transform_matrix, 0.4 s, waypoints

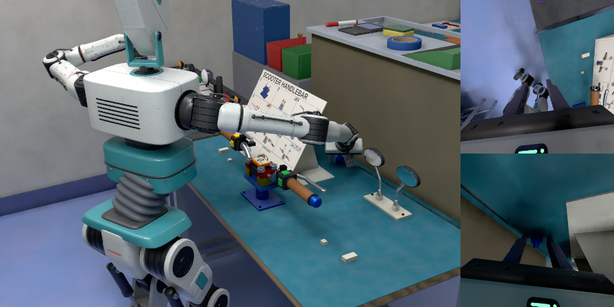R 693 -352 18, 61 36 -71, -51 86 0, 52. L 351 288 248, -6 -17 -98, 79 -61 6, 49. Base. Camera -1082 -1135 930, 73 54 -41, 57 -82 -5
right matrix: -0.611 -0.506 0.608 0.693 -0.358 0.862 0.358 -0.352 -0.706 0.002 -0.708 0.018; gripper: 0.052
left matrix: 0.613 0.788 -0.057 0.351 0.771 -0.613 -0.172 0.288 -0.170 0.062 -0.983 0.248; gripper: 0.049
base: 0.000 0.000 0.000

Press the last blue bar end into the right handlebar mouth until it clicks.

right matrix: -0.611 -0.506 0.609 0.693 -0.358 0.863 0.357 -0.353 -0.706 0.001 -0.708 0.019; gripper: 0.012
left matrix: 0.613 0.788 -0.057 0.351 0.771 -0.613 -0.172 0.288 -0.171 0.061 -0.983 0.248
